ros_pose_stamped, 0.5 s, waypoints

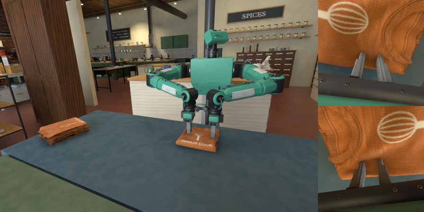R 677 -65 25, -1 0 -100, 100 0 -1, 24. L 683 66 21, 0 -1 -100, -100 0 0, 24. Base. Camera 1552 101 459, -89 -35 -30, -35 93 -5
right_pose: {position: {x: 0.6772, y: -0.0655, z: 0.0251}, orientation: {x: -0.707, y: -0.707, z: 0.002, w: 0.002}}
right_gripper: {position: 0.0244}
left_pose: {position: {x: 0.6826, y: 0.0659, z: 0.0214}, orientation: {x: 0.707, y: -0.708, z: 0.002, w: 0.004}}
left_gripper: {position: 0.0243}
base: {forward: 0.0000, left: 0.0000, turn_left: 0.000}

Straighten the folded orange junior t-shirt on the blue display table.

right_pose: {position: {x: 0.6688, y: -0.0657, z: 0.0215}, orientation: {x: -0.707, y: -0.707, z: 0.003, w: 0.003}}
left_pose: {position: {x: 0.6746, y: 0.0664, z: 0.0185}, orientation: {x: 0.707, y: -0.707, z: 0.001, w: 0.004}}
base: {forward: 0.0001, left: -0.0001, turn_left: 0.000}
